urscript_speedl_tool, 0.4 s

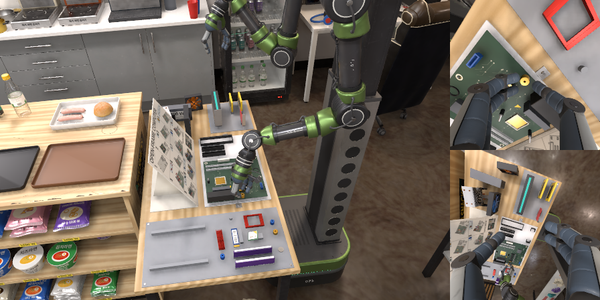R -65 662 1460, 0 100 0, 86 0 51, 65, tips 0 -42 145, 12 40 146, -12 40 146. L 27 1022 925, 2 100 4, -65 4 -76, 21, tips 0 20 144, 12 -17 146, -12 -17 146. Base. Camera 1068, -3 65 76, 100 4 0

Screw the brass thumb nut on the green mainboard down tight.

speedl(in_tool([0.000, 0.000, 0.000, 0.00, 0.00, 0.00]), a=5) # right
rq_move(123) # right
set_thumb([0.000, 0.000, 0.000]) # right
set_index([0.000, 0.000, 0.000]) # right
set_middle([0.000, 0.000, 0.000]) # right
speedl(in_tool([0.002, 0.001, -0.005, 0.28, -0.11, -0.91]), a=5) # left
rq_move(203) # left
set_thumb([0.000, 0.000, 0.002]) # left
set_index([0.000, -0.003, 0.002]) # left
set_middle([0.000, 0.000, 0.000]) # left
set_base([0.000, 0.000, 0.000])
